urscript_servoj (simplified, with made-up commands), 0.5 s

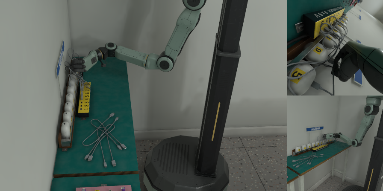R joints 8 12 87 76 -55 -162, 743 89 140, 98 14 -13, -15 99 -2, 0, tips 21 47 129, 25 63 131, 8 54 76, -13 52 68. Torso joints 655. Base. Camera 91 1732 1114, 11 -82 -56, -99 -16 4
servoj([0.1395, 0.2043, 1.5142, 1.3225, -0.9673, -2.8196])
rq_move(255)
set_thumb([0.021, 0.047, 0.129])
set_index([0.025, 0.063, 0.131])
set_middle([0.008, 0.054, 0.076])
set_ring([-0.013, 0.052, 0.068])
set_torso([0.655])
set_base([0.000, 0.000, 0.0000])

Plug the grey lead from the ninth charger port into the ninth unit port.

servoj([0.1396, 0.2059, 1.4866, 1.3394, -0.9615, -2.8498])
set_thumb([0.022, 0.051, 0.126])
set_index([0.026, 0.058, 0.128])
set_middle([0.008, 0.053, 0.076])
set_base([0.000, 0.000, 0.0001])
